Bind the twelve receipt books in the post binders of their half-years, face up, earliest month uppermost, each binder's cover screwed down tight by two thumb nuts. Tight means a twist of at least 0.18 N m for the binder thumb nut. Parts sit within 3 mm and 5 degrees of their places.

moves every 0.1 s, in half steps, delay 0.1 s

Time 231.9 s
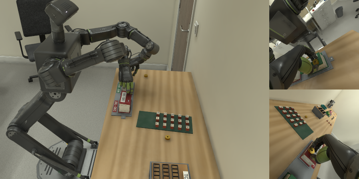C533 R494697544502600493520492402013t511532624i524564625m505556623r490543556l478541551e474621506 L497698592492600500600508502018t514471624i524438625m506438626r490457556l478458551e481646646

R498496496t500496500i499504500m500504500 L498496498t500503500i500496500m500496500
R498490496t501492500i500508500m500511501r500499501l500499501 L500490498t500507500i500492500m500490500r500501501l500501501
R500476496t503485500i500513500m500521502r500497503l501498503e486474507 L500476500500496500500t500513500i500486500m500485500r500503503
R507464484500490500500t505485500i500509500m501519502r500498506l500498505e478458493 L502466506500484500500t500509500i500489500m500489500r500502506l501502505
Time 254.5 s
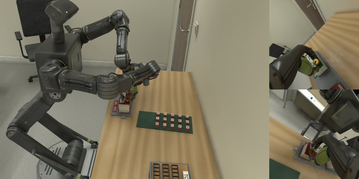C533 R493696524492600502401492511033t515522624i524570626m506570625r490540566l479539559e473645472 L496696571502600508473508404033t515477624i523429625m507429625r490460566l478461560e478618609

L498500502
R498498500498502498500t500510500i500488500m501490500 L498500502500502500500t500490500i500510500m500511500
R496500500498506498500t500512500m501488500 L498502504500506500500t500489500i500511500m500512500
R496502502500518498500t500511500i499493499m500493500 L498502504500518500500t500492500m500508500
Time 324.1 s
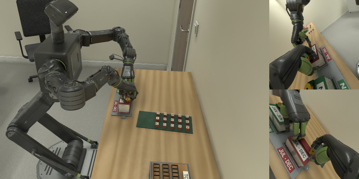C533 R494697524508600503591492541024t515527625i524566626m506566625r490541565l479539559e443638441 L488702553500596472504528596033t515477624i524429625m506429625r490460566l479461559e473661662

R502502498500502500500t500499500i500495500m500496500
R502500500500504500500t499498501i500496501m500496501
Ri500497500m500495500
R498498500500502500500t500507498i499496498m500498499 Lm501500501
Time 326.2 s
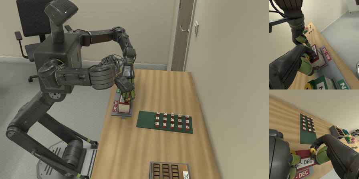C533 R494698523506600495579493439016t514530624i524561625m506560624r490542556l478542551e468632468 L488702553500596472504528596034t515477624i524429625m506429625r490460566l479461559e473661662

R500498498t500502500i500499500m500499500r500499500
R500496498500490500500t500498500i499502500m501502500
R500494498500470500500t500497500i500504500m501504500r500499500 Lm500503501
R500494498502446500500t500494500i500509500m501509500r500499502l500499501
R498494498502424500500t501495500i500509500m500509501r500499504l500498503e440504421 Li500501500
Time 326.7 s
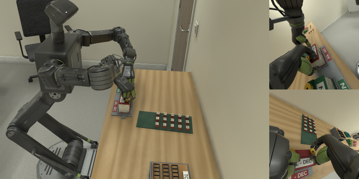C533 R494698523506600495584492447022t514526624i525563625m507562624r490542556l478542551e466632466 L488702553500596472504528596034t515477624i524429625m506428625r490460566l479461559e473661662

R498494498502410500500t501496500i499505500l501497504
R498494500502406498500t501500500r500499506l501499505
R498496500502412498500
R500500500502428498500r500500504l500500503e438520451 Li500499500
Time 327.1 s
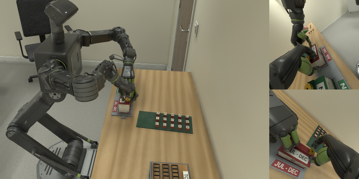C533 R494697523507600500600493505035t515521624i524571625m507571625r490540561l479539556e452636448 L488702553500596472504528596033t515477624i524430625m506429625r490460566l479461559e473661662

R500502500502452498500r500500502
R500500502502478500500r500500502l500500502
R500500502
hold
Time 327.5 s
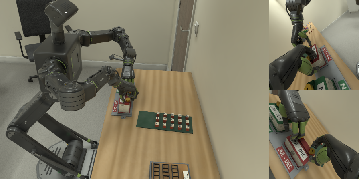C533 R494697523507600503591492541034t515522624i524570625m507571625r490540565l478539559e442638441 L488702552500596472504528596033t515477624i524429625m506429625r490460566l479461559e473661662

hold
hold
hold
R498500502
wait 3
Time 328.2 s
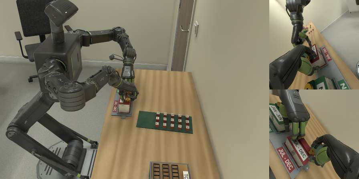C533 R494698523507600503591493541034t515522624i524570625m507571625r490540566l478539559e443639441 L488702553500596472504528596033t515477624i524429625m506429625r490460566l479461559e473661662

Rt500510500i500490500m500489500
R500500502t500504500i500498500m500498500 Lm500501502
R500502502500502500500t501515496i499493498m499493497r500500498l501500498
Rt503525491i498490496m499490495r500500497
R500500500500504500500t504532487i498485495m499486494r500500497l501500497
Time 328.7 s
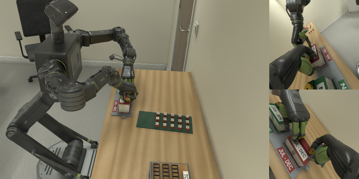C533 R494698523507600503591493540023t515527624i524565625m506566625r490540566l479539559e443639441 L488701553500596472504528596033t515477624i524429625m506429625r490460566l479461559e473661662

Rr500500497
Rt504530488i498486496r500500497l500500498
R502498502500504498500m500490496r500500497l500500498
R502498502500518498500r500500497l500500498
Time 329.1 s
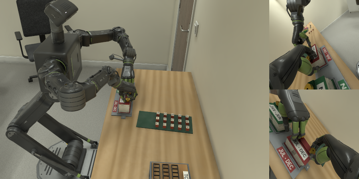C533 R494698523507600503592493538017t515530623i523563624m506561623r490540562l479540556e443639441 L488701553500596472504528596033t515477624i524429625m506430626r490460566l479461559e473661662

R502500504500534500500i498486495r500500497l500501498
R502500504500550500500 Lm501500501
R502500502498562500500r500501498l500501498e559478551
R502500502498568500500
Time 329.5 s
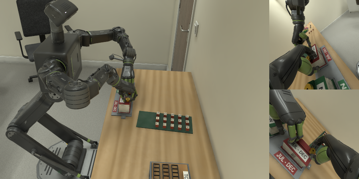C533 R494698523507600502598492517017t514531623i523563625m506561623r490540558l479540553e448638445 L488701552500596472504528596033t515477624i524429625m506430625r490460566l479461559e473661662

R502500502498572500500
R502500500500572500500r499501499l500501499e560482573
R502500500498570500500 Lm500501501
R502500500498558500500
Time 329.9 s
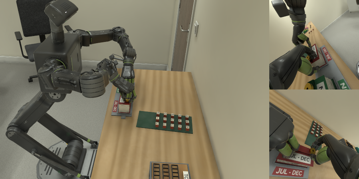C533 R494698523507600498594493468017t513530623i523562624m506561623r490541557l478541552e461634458 L488702553500596472504528596034t515477624i524429625m507429625r490460566l479461559e473661662

R502500500498544500500r500502499l500500499e528490547
R502500498500526500500
hold
Lm500502501
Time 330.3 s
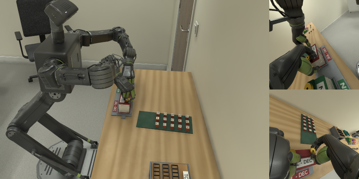C533 R493698524506600495579493440016t513530623i523562624m506561623r490543556l478542551e467632468 L488702553500596472504528596034t515477624i524429625m507428625r490460566l479461559e473660662

Rt507530487
Rt506523492i498490497m499492497
Rt502508498i499497499m500497499
R502498498500498498500t499499500i500501500m500501500 Lm500503501
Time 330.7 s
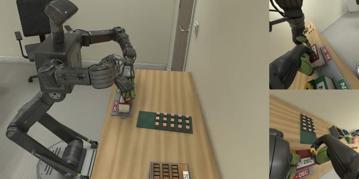C533 R493698523506600495579493439017t513530623i523562624m506561623r490543556l478542551e467632468 L488702553500596472504528596034t515477624i524429625m506428625r490460566l479461559e473661662

R502496498500478498500t499497500i500503500m501503500
R502496498500454500500t500496500i500505500m500505500
R500494498500428500500t501495500i500506501m500508501r500498504l501499504e446500425
R498494498502410500500t502495500m500506501r500499504l500499503
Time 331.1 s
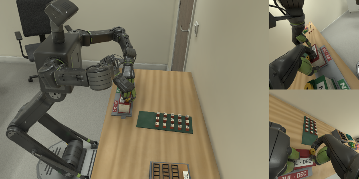C533 R494698523507600496588492453024t513526624i523565625m506564624r490543556l478542551e465632464 L488702553500596472504528596034t515477624i524429625m507428625r490460566l479461559e473661662

R498494498502400500500t502498500r500498507l501498505
R498496498502400500500i500501500m500501501r500500504l500499503e408530410
R500496500502408498500r500500503l500500503e421516438 Lm499502501
R500496502502418498500i500501500r500500502l500500503
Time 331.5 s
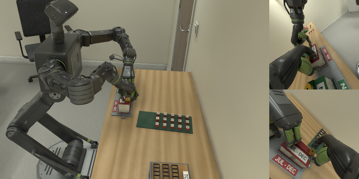C533 R494697523506600501598494520033t515522624i523570625m506570625r490541562l478540556e448636445 L488701552500596472504528596033t515477624i524429625m506430625r490460566l479461559e473661662

R500498502502426500500r500500502l501500502
R502500500504436500500e475504485
R504502500504452498500r500500502l501500501
R502500502502476498500r500499501
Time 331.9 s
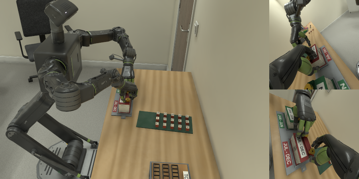C533 R494697524505600505573493568033t515522624i523570625m506570625r490541565l479540558e439637439 L488701553500596472504528596033t515477624i524429625m506429625r490460566l479461559e473661662

Rr500499501 Lm500501501
hold
Lm501501501
Rt500510501i500495500m500495500
R498500500498502500500
